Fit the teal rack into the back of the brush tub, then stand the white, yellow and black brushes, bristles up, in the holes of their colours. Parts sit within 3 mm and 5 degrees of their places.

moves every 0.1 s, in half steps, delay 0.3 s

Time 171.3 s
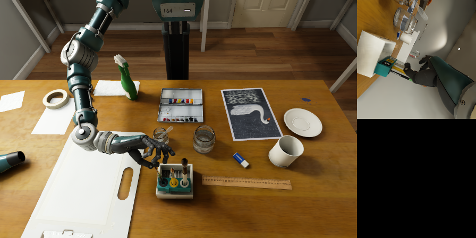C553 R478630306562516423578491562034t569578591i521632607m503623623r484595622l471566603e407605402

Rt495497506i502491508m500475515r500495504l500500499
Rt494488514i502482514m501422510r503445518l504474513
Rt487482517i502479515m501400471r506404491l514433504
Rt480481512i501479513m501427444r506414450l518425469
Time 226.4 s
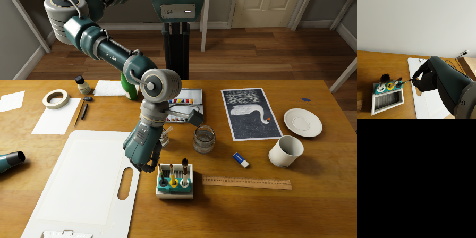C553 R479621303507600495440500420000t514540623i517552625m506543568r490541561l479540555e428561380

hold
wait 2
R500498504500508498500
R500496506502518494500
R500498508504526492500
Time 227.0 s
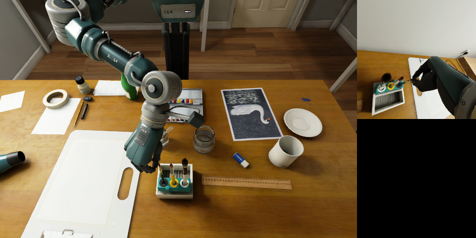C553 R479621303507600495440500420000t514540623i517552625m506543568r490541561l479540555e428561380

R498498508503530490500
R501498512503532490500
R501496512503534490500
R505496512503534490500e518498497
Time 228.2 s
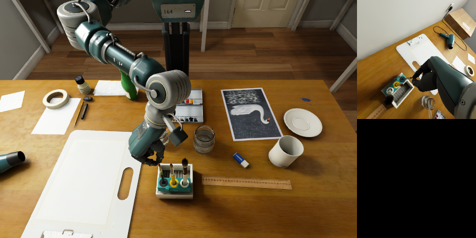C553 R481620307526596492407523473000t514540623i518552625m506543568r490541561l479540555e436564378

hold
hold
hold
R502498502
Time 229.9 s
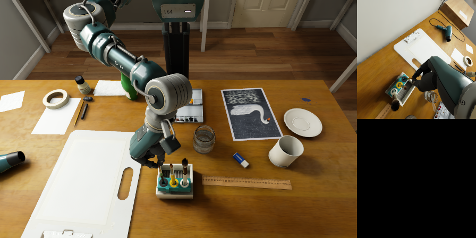C553 R482620305528596491405525480000t514540623i518552625m506543568r490541561l479540555e439565378

R502498500
hold
hold
hold
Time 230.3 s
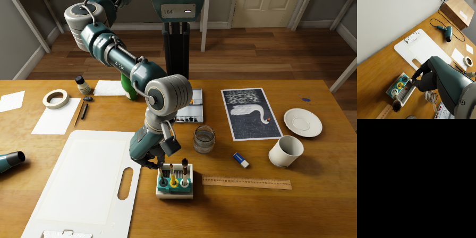C553 R482620304528596491405525480000t514540623i518552625m506543568r490541561l479540555e440565378

hold
hold
R502500502
R502502502500502500500
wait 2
R500498504
hold
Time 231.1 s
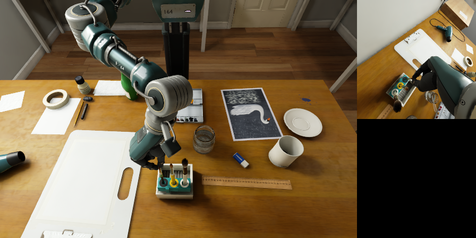C553 R482620304528596491405526481000t514540623i518552625m506543568r490541561l479540555e440565378

R500498504
R500498506
R500498506
R498498508
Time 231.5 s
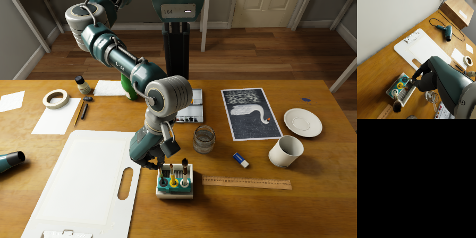C553 R482620304528596491405526481000t514540623i518552625m506543568r490541561l479540555e440565378

R499498510
R497496512
R497494514
R497492514
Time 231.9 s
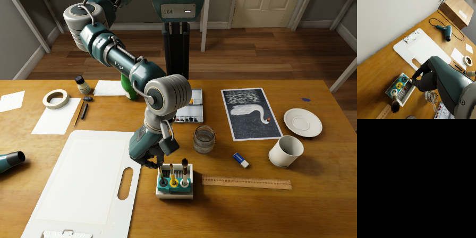C553 R481620305528596491405526481000t514540623i518552625m506543568r490541561l479540555e438565378

R501494512
hold
hold
hold
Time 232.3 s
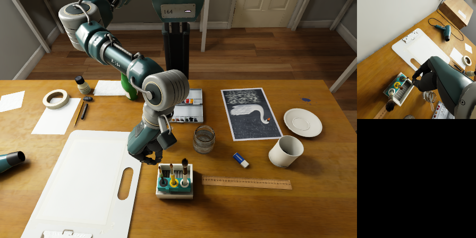C553 R480619307528596490405526481000t514540623i518552625m506543568r490541561l479540555e436564378

hold
R501492510
R499486520
R498476530e478484505
R498470540e474478505
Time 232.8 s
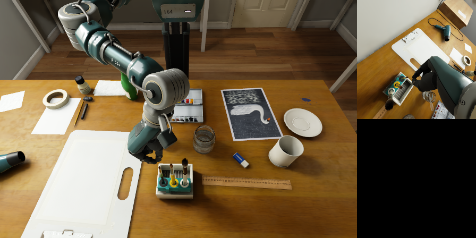C553 R480618308528596491405525481000t514540623i518552625m506543568r490541561l479540555e435564378

R501462552t500499500i499501500m500500501r500500501l500500501
R503458560t500496501i499504501m500500504r500500502l500500502
R503458564t500489501i498513501m500500506r500498503l500498503
R505464566t501495501i499507501r500499503l500499503e471472512
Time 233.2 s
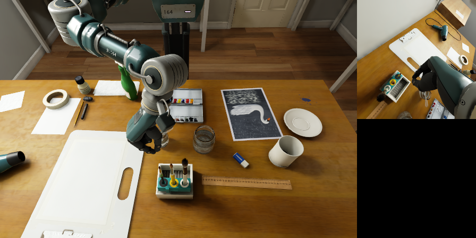C553 R480613316528596490405525481000t514540623i518552625m506543568r490541561l479540555e429560380

R507472562t501492500i499509500e479460511
R507478556t501490500i499510500r500500502e485456511
R504486544t500486500i499515500r500500501l500500501e488470509
R504490530t500484500i499516500e492478506
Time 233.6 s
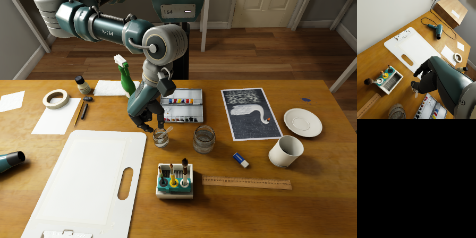C553 R481605329528596490405526481006t515532624i516562626m506543574r490540565l479539559e423554382

R503494518e498482504
R503498510t500494500e502486502
Re500492502
hold
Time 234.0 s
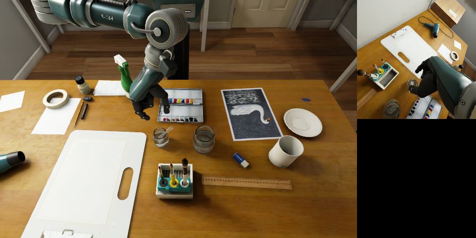C553 R481603336528596490405525481032t515515624i515580626m506543574r490540566l478539560e421548384

hold
Ri500499499
hold
hold
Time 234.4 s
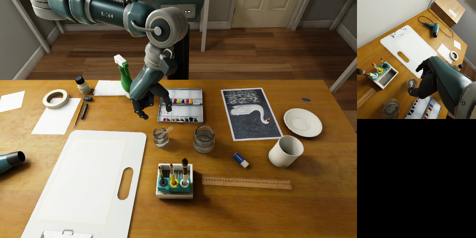C553 R481603336528596491405526481035t515513624i515581626m506543574r490540566l478539560e421547384

hold
hold
hold
hold
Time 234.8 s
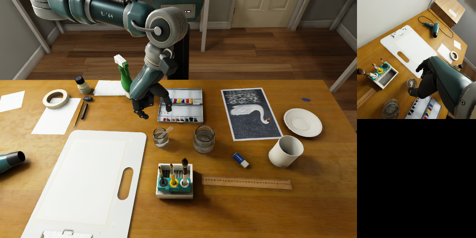C553 R481603336528596491405526481034t515513624i515580625m506543574r490540566l478539560e421547384

hold
hold
hold
hold
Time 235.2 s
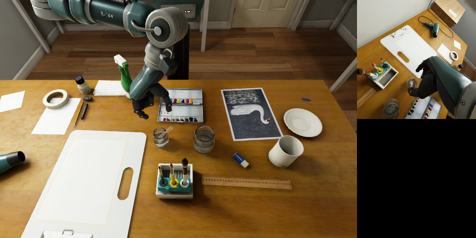C553 R481603336528596491405526481034t515513624i515580625m506543574r490540566l478539560e421547384

done
